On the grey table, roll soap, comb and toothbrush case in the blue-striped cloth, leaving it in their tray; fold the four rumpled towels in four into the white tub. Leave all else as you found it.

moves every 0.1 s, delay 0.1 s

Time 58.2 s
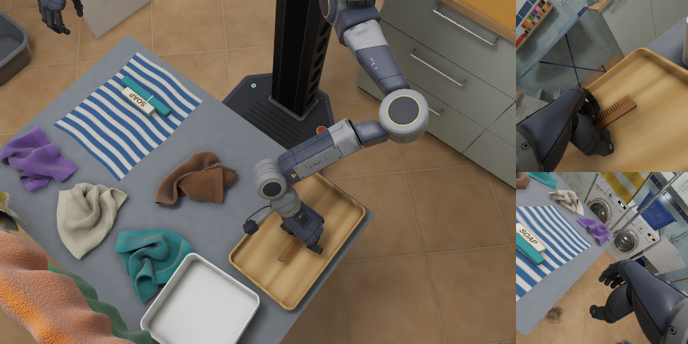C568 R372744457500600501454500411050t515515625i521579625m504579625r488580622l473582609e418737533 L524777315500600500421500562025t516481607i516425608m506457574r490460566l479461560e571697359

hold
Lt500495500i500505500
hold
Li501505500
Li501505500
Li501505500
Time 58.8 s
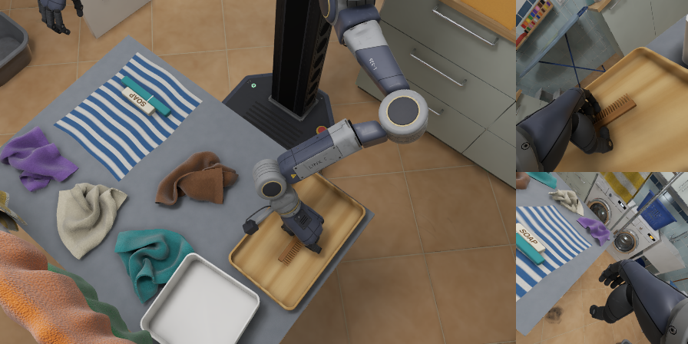C568 R372744457500600501454500411050t515515625i521579625m504579625r488580622l473582609e418737533 L524777315500600500421500562018t516477607i517430608m506457574r490460566l479461560e571698359

Lt501498500i501505500
Lt501501500i500501500
Lt500498499i500502499m500500499r500500499l500499499
Lt500497498i500503498m500500497r500500497l501500497
Ll501500497
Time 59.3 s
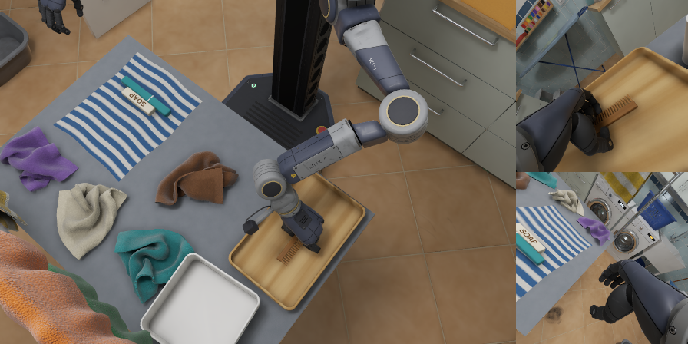C568 R372744457500600501454500411050t515515625i521579625m504579625r488580622l473582609e418737533 L524777315500600500421500562016t517476607i518434608m506457574r490460566l479461559e571698359

Lt500496499i500505499m500500497r500500497l501500497
Li501505499m500500497r500500497l501500497
Lt500497499m500500497r500500497
Lm500500497r500500497l500499498
hold
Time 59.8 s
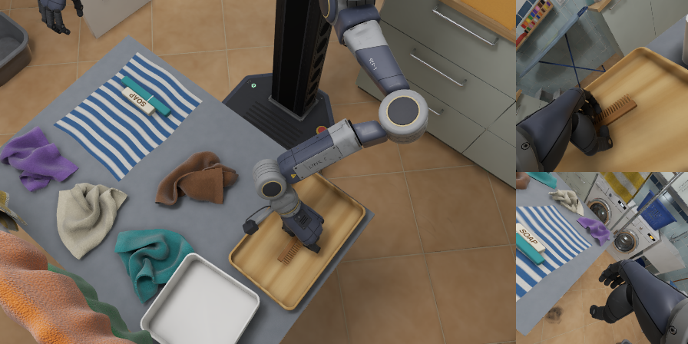C568 R372744457500600501454500411050t515515625i521579625m504579625r488580622l473582609e418737533 L524777315500600500421500562014t517474607i517434608m506457569r490460561l480461555e571698359

L501498500m500500497r500499498l500499499
L501496501
L501493501m500499498l500499499e498494499
L500492501r499499499
L500492501
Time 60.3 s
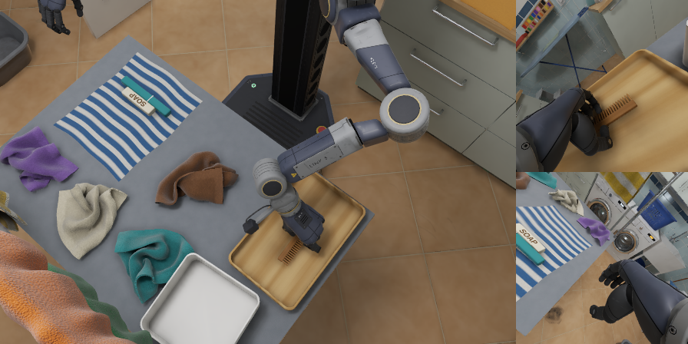C568 R372744457500600500454500411050t515515625i521579625m504579625r488580622l473582609e418737533 L525775315500600500421501562014t517474607i518434608m506456565r491459558l479459553e571696359

L501492501
L501492500
L501492500
L501494501
L501497501
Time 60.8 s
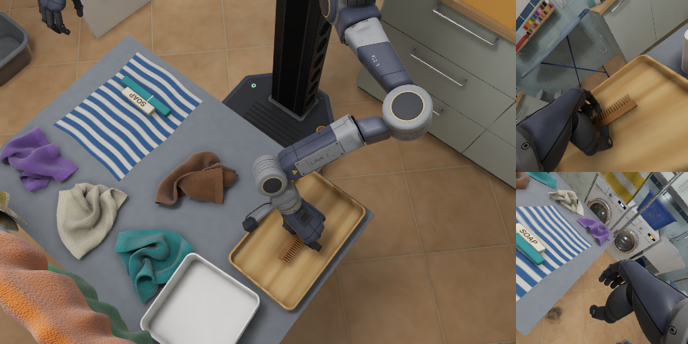C568 R372744457500600500454500411050t515515625i521579625m504579625r488580622l473582609e418737533 L524771315500600500421501562014t517474607i518434608m506456565r490459558l479459553e572694359

hold
hold
L500489500
L500479501
L500474502e502484501
L499473503e501483501
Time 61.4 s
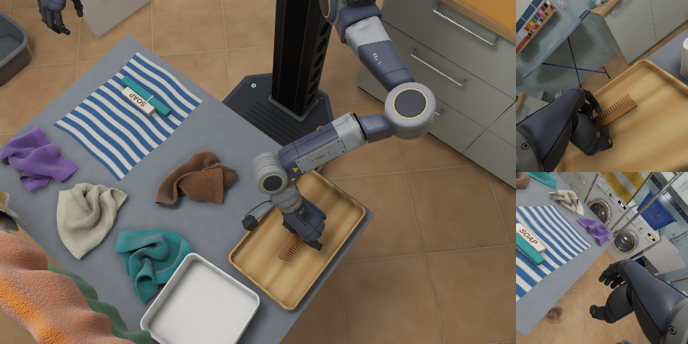C568 R372744457500600501454500411050t515515625i521579625m504579625r488580622l473582609e418737533 L524766315500600500421500562014t517474607i518434608m506456565r490459558l479459553e572692359

L496473506500502500500e500485501
L490477510500505500500e500486501
L482482517500508500500
L475488524501510500500
L471493528500511500500
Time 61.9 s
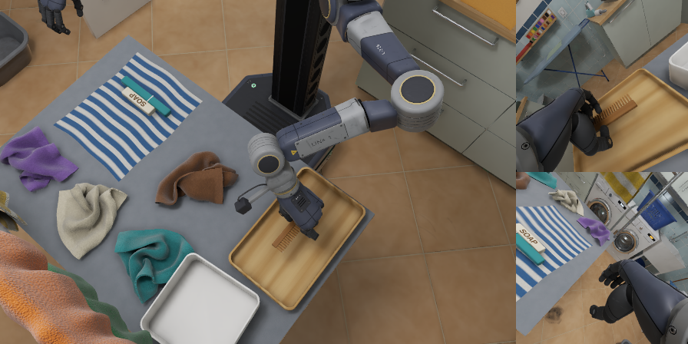C568 R372744457500600501454500411050t515515625i521579625m504579625r488580622l473582609e418737533 L520754319500600499426501567014t517474607i518434608m506456565r490459558l479459553e572684359

L469495530500513500500e482498495
L468496531500513500500e480495495
L469496531500513500500e479497495
L469496531501513500500e478501495
L468496530501513501500e475500496
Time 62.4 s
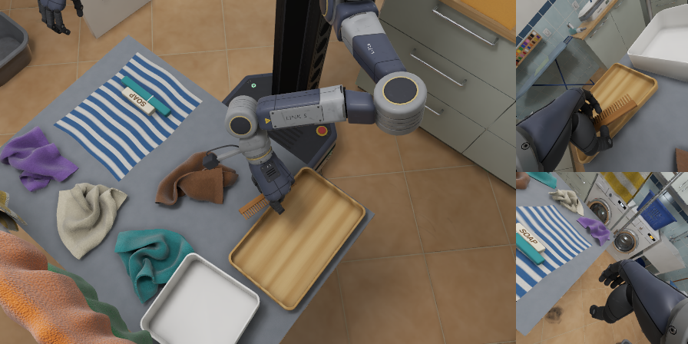C568 R372744457500600501454500411050t515515625i521579625m504579625r488580622l473582609e418737533 L503751335501600499444501583014t517474607i518434608m506456565r490459558l479459553e563682357

L468497530500513501500e472498497
L469496530500513500500
L469496531500513500500
L469497531500513500500
L469496530500513500500e469499501
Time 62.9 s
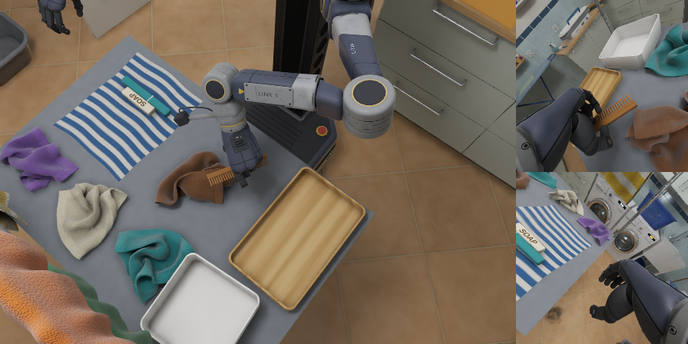C568 R372744457500600501454500411050t515515625i521579625m504579625r488580622l473582609e418737533 L485749352500600499466501594014t517474607i518434608m506456565r490459558l479459553e548682355

L469496530501513500500e468498503
L469497530501514501500t499498499i501506498r500499499e469498505
L469499531500514501500
L469500530500514500500
L469501530500514500500
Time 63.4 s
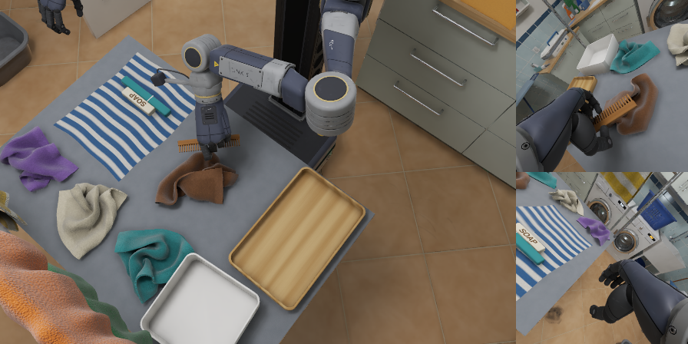C568 R372745457500600501454500411050t515515625i521579625m504579625r488580622l473582609e418737533 L467748368500600500491500600014t517474607i518434608m506456565r490458557l478459552e530682357

L469503530500514501500e470501510
L469504531500514501500e471501511
L470504531500514500500e470504513
L470504530500515500500e472504514
L469505530500515501500e474502515
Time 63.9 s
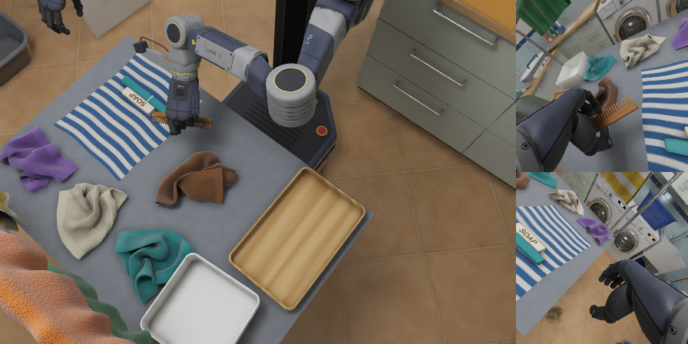C568 R372744457500600500454500411050t515515625i521579625m504579625r488580622l473582609e418737533 L449749385500600499517500598014t517474607i518434608m506456565r490458557l478459552e513684363

L469505530501514501500
L469503530501514501500
L470504530500515501500
L470504530500515500500e477503519
L470504530500514500500e478503520
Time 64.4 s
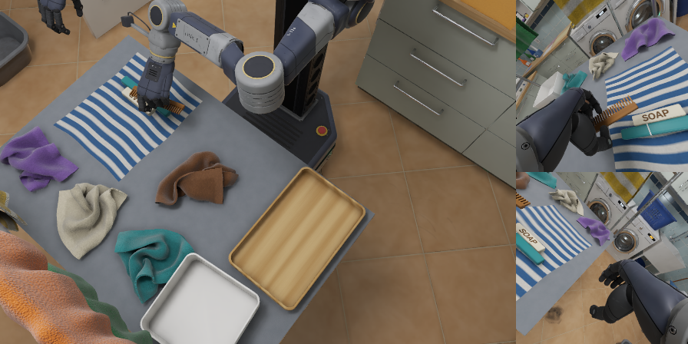C568 R372745457500600501454500411050t515515625i521579625m504579625r488580622l473582609e418737533 L431752401500600500544500590014t517474607i518434608m506456565r490458557l479459552e499687372

L474507527500513501500e482504518
L479510522500511501500
L485512515500507501500
L491516510500505501500
L497520505
